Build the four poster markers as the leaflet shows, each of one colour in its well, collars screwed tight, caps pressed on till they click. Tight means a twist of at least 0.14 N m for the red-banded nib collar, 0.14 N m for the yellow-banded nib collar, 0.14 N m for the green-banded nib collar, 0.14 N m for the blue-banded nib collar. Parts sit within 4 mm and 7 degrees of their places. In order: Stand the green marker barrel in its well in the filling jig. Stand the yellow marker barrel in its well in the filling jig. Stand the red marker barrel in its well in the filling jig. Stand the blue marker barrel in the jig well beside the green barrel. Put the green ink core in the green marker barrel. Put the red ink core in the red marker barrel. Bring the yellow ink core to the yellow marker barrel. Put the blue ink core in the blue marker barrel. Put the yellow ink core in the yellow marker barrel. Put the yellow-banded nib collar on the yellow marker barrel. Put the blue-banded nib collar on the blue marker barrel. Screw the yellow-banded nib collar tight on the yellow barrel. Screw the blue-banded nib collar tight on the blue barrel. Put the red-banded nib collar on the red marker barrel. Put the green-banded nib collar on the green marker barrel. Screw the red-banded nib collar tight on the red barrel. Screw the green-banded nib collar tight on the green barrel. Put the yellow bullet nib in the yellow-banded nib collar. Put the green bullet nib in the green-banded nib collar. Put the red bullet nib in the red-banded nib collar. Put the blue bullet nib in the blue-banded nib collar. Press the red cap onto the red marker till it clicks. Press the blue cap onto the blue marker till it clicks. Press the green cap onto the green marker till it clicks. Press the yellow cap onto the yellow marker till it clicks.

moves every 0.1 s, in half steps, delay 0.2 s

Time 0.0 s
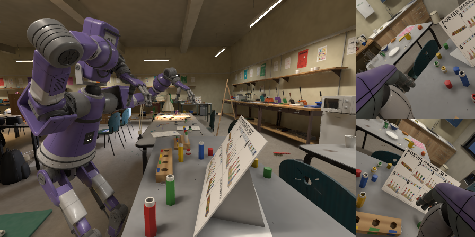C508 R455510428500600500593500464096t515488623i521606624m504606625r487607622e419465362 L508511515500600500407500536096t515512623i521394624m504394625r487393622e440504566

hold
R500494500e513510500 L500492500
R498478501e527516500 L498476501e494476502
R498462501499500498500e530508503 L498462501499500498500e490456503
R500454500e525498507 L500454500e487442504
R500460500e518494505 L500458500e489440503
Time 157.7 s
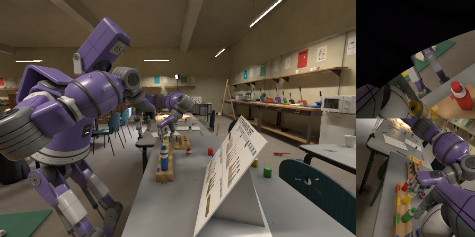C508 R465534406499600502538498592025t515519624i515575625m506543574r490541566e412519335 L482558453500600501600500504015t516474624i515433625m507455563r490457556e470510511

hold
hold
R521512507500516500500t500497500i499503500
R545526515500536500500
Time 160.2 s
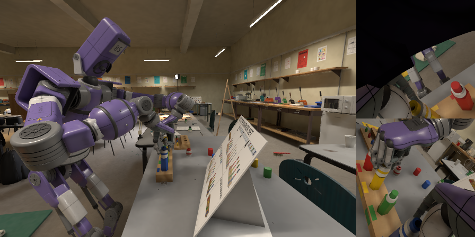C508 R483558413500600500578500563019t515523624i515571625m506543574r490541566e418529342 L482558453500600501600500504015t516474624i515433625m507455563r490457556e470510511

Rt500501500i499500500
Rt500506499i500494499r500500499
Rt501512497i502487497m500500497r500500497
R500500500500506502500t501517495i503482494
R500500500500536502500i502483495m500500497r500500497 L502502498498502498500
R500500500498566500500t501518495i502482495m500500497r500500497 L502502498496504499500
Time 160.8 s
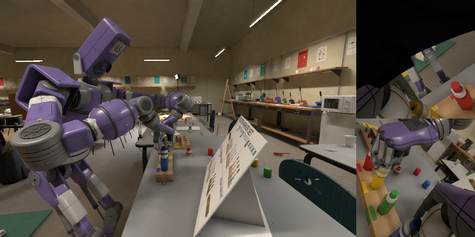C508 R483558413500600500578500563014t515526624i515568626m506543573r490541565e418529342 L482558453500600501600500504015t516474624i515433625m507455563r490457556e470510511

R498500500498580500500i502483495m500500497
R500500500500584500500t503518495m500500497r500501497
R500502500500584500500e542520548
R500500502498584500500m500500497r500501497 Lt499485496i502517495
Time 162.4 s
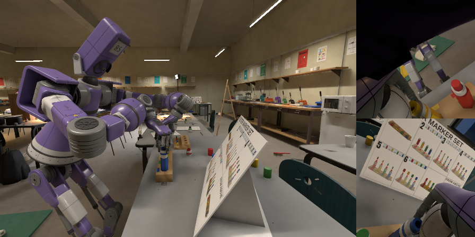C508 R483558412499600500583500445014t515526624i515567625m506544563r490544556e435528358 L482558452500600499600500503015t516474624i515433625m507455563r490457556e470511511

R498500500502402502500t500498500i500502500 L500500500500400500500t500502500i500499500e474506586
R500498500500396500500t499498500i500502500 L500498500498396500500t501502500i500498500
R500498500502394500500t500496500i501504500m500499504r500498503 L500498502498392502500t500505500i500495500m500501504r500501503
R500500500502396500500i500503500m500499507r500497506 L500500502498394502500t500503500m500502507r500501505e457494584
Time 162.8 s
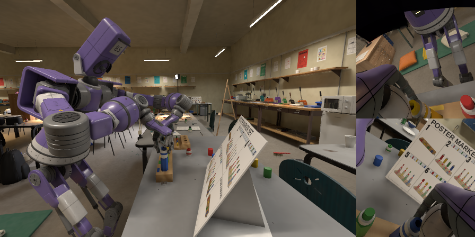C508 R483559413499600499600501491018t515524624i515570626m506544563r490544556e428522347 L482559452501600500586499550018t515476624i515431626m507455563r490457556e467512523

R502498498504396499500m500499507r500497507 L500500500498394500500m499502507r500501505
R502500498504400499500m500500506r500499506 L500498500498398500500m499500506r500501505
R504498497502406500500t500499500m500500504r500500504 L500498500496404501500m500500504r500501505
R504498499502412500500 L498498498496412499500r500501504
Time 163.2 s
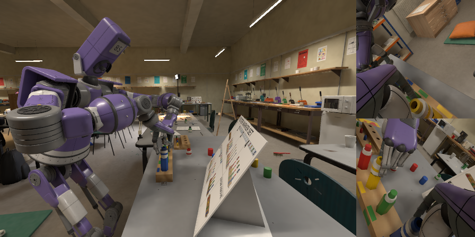C508 R483559413499600499577502564022t515521624i515573626m506543569r490540561e419517339 L482559452500600501524499597023t516480624i515426626m507457569r490458560e459511540

R502500502502410500500m500501502 L498500498498412500500m500500502e486526513
R500502502500406500500 L500500500500406500500r500501501e498544490
R500500500500402500500r500500501 L500500500500400500500
R500498500500398502500 L500498498500396500500
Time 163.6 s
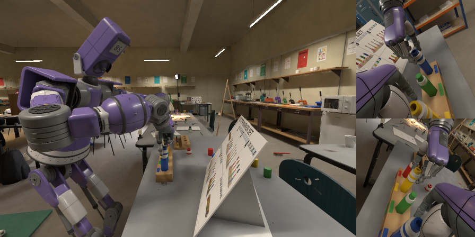C508 R483558412500600500518501598023t515520624i515573626m506543573r490540565e425518343 L482558452500600500457500590024t516480624i515426626m507457573r490459565e454511547

R502500500500398502500t500505500i500494500e567482572 L502500498500394500500t499496500i500506500
R502502502498396500500 L502500500500392500500
R500500500498414498500t500505500i500494500 L500500500502414500500t500496500i500507499
R500500500498454500500t500504500i500493500 L498500500502456500500t500496500i500507499
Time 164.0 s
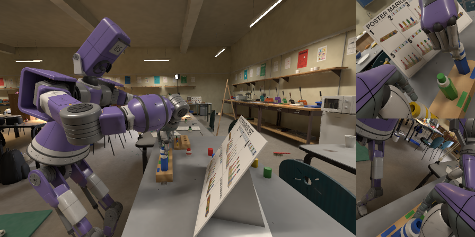C508 R483558413499600501446499584022t515521624i515572626m506544574r490540566e438517356 L482558452499600499406500535022t515479624i515427626m506457574r490460566e459519537

Rt501504499i501493498r500500499 L498500500502488500500t500496500i500506500
Rt501510497i502487496m500500497r500500497 Lt501496499i501504499
R500502500498520498500t501517495i503483494 L500500500502520500500t501489497i502510497m500500497r500499498e497488517
R500500500498560498500m500500497r500500497 L500502500502562500500t502483495i503516494r500500497
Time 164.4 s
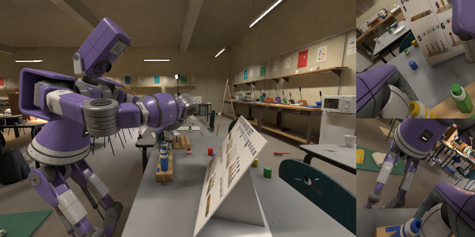C508 R483558413499600501418499557016t515524625i515567626m506544574r490540566e444515365 L482558452500600498400500496016t515476625i515433626m506457574r490460566e463523526

R500500498500592500500t501518495m500500497r500500497e450508431 L498500500502592500500i502515495m500500497r500500497
R500500498500602500500m500500497 L498500500500602500500t501483496i502516496m500500497r500500497
R500500498500604500500t502517496m500500497r500501497 L500500500498606500500t500483496m500500497r500500497
R500500498502600500500 L500500502498602500500m500500497r500500497
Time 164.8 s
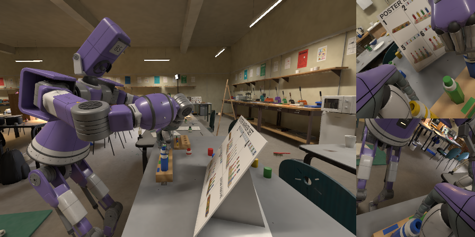C508 R483558413500600499445501584015t514525624i516566625m506544570r490541562e439516357 L482558452500600500406500534014t516475624i516435625m506457571r490460563e459519536

R500500498502598500500m500500497r500501497e438492444 L502500502498598500500e490466526
R500500498502596498500 L502500500498594500500i502516495m500500497r500499497
R500500500500592498500m500500497r500501497 L502500500498590500500
R500500500500592500500e471508483 L502500500498592500500m500500497r500499498
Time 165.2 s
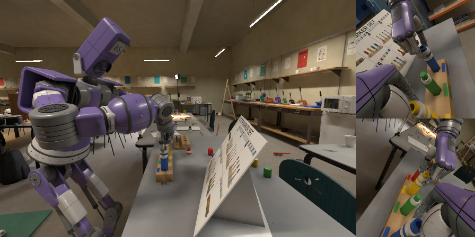C508 R483559413499600499519501598015t514526624i516566625m507544567r490542559e425517343 L482559452500600501457500590014t516475624i516435626m506457568r490460559e454513546

R500500500502594500500t503517495m500501498r500501499 L502500500500596500500
R500500500500598498500 L502502500500600500500m500499498r500499499
R500500500500604498500 L502502498500604500500
R502500500500606498500 L500500498500606502500e544500413
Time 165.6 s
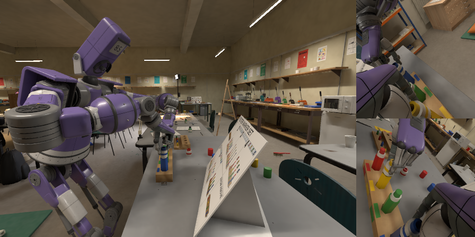C508 R483559413499600500577501564015t514526624i516566625m507544564r490543556e419517339 L482558452501600500523500597014t516475624i516435625m506457564r490458557e458513541

R502500500500606500500e560520553 L500500498502608500500e541486408
R500500500498604500500 L502500498502606500500
R500500500496600501500e569502574 L502500498502602500500e528484410
R500498502496570501500e551488552 L500500498502572500500
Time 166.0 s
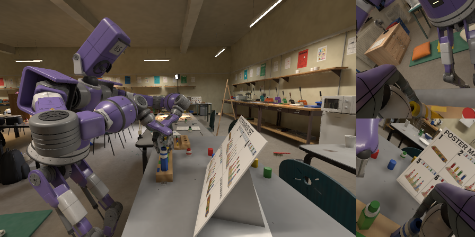C508 R483559413499600501600501491015t515526624i516567625m507545563r490543556e427522346 L482558452501600499585500552015t516475624i516435625m506456563r490458556e467513524

R500498500498528498500
R498500500498506500500
L500500498500502500500
hold
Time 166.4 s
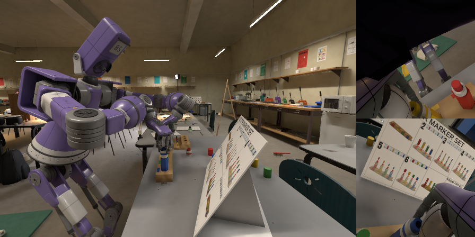C508 R483559413500600500583500445015t515526624i516567625m507545563r490543556e436521356 L482558452500600499600500505015t516474624i516434626m506456563r490458556e470511511

Lt498484496m500499499r500499499
Rt502514497i501486496 Lt498486497i502515496
Rt501506499i500494499 Lt500494499i501506499m500500501r499500500
R500500500500496500500t500499500i501500500e501484494 L500500500500496500500t501500500i500499500m500501501r500501501
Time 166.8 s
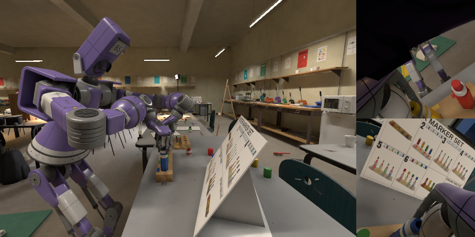C508 R483559413499600500583500445015t515526624i516567625m507545563r490543556e437521356 L482558452500600499600500504015t516475624i516434625m506455563r490457556e470511511

R500500500500464500500t500499500i501501500e484466466 L500500500500464500500t501501500i500499500
R500500500502426500500t500499500i501502500 L500502500500424500500t500502500i500499500
R500500498502402500500t500498500i500502500 L500500500500402500500t500502500i500498500
R498500498500394500500t500496500i500503500 L500500500500396500500t500504500i500496500e469502590
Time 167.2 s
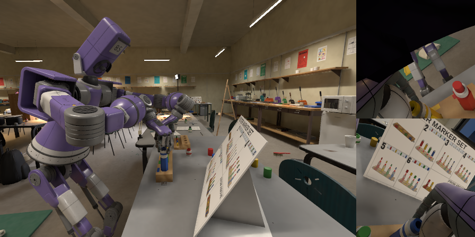C508 R483559413499600499589500454018t515524624i516568625m507545563r490543556e436518354 L482558452500600499599500515017t516476625i516432626m506456563r490458556e470511514

R500500500500394500500t500497500i500503500 L500500500500394500500i500494500m500501505r500501504
R500498500502396500500 L500500502498394500500t499502500i499496500m500501507r500502506
R502496498504400499500m500499502r500499501 L500498502496398501500m500501507r500502506
R502498498504404499500t500499500i499501500m500499505r500499505 L500498500496404501500m500500505r500501505e464482561
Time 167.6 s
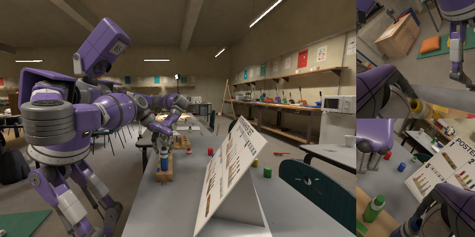C508 R483559413499600498596502527022t515521624i516572626m507545563r490543556e423514340 L482559452501600501562499578022t516479625i516428626m506456565r490458557e463512532

R504500497502408500500m500498507r501497506 L498500500498408500500m500500504r500500504
R504500499502410500500m500499507r500498506 L498500500498410500500
R502498502502412502500m500500505r500499505 L498500500498412500500e483522517
R500500500502406500500m500501503 L500500500500406500500m500499501e493546497
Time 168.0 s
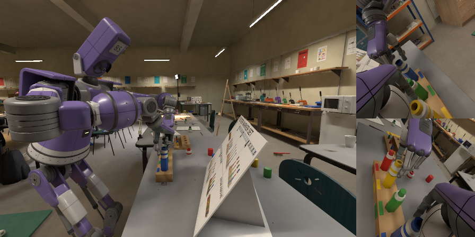C508 R483559412499600499555501583023t515520624i516573626m507544568r490541560e420511338 L482559452500600501494500600024t515480625i515426626m506457573r490460565e456509545

R500500500500398500500r500500502 L500500500500398500500
R502500500500398500500m500500501 L502500498498396500500
R502500502500396500500t500503500i500496500 L500500498500394500500t499496500i500506500
R500500500498396500500t500504500i500495500e566488578 L500500500500394500500t499495500i500507500
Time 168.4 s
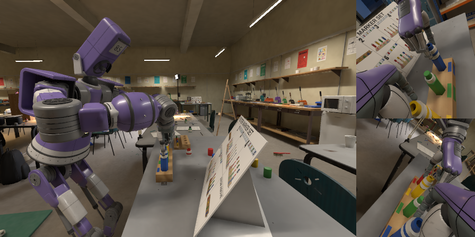C508 R483559412500600500488500599024t515520624i515573626m507544573r490540565e430514346 L482559452500600500431500572024t515480625i515426626m507456574r490460566e454515545

R500500500498406500500t500504500i500495500 L500500500502406500500t500495500i500507500
R500500500498442500500t500504500i500495500 L500500500502440500500t500495500i500508500
Rt500503500i500494500 Lt501498500i501508500
Ri500496499 Lt501495499i501507498m500500499
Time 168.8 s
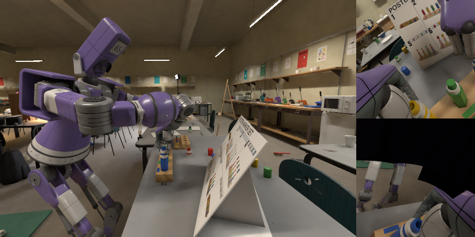C508 R483558413500600501423499564018t515524624i515569626m507543574r490540566e443513362 L482558452500600498400500505017t515476625i515432626m507456574r490460566e462522529

R500502498498510500500t500508498i501489497m500500498r500501498 L498502500502510500500t502487497i502511496m500500497r500500497
R502502498498546500500t501515496i502484495m500500497r500500497 L500502500502548500500t502480494i503516494e485480545
R500502498498584500500t501516496i503483495m500500497r500500497 L500500500502586502500m500500497r500500497
R498500500500602500500t502517496i503483495m500500497r500500497e440506423 L498500500500602500500t501481495i502518495m500500497r500500497
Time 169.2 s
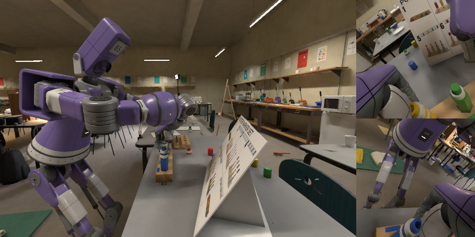C508 R483558413499600500420499560016t515525624i515567626m507544573r490540565e444513363 L482558452501600499400501499015t515476625i515435626m507456573r490460565e463523527

R500500500500602498500m500500497r500500497 L498500500498604500500t500482495i502518494m500500497
R502500498500604500500m500500497r500500497 L500500502498604500500m500500497r500500497
R502500498502602500500m500500497r500501497 L502500502498602500500e483466533
R500500498502598498500 L504500501498598500500m500500497r500499497
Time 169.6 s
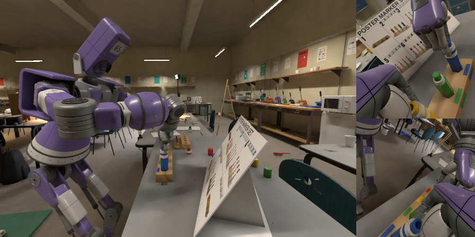C508 R483559413500600499475501597014t514526624i516566625m507544569r490540561e433514349 L482559452500600501422499563014t516474624i515435626m507456569r490460561e456517543

R500500498502590498500m500500497r500501498e455480463 L504500501498592498500
R500500500502590500500 L502500500498592500500t499482495m500500497r500499498
R500500500500592500500t504517495m500501497r500501498e482504489 L502500500500592500500
R500502500500594498500 L502500498500594500500m500499498r500499499
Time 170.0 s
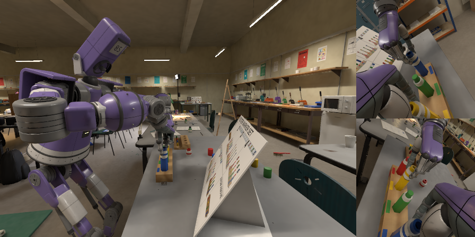C508 R483559412499600499546501589014t514526624i516566625m507544566r490542558e422511339 L482559452500600500484500599014t517475624i515435626m507456566r490459558e454512546

R500502500500600498500 L502500498500602500500
R500500502500604498500 L502502498500606500500e543502418
R500500502500604500500 L502500498500606500500
R500500500500606500500e565520562 L502500498500606500500e539484406
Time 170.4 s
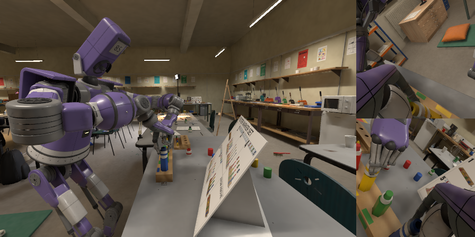C508 R483559412499600500592501538015t515526624i516566625m507545563r490542556e421513339 L482559452501600500552500585014t517475624i516436625m507455563r490458556e461514535

R500500500498604500500 L501500496502606500500
R500500500496582499500e558506565 L501500496502584500500
R500500502496546499500 L501500496502546500500
R500500500498514500500
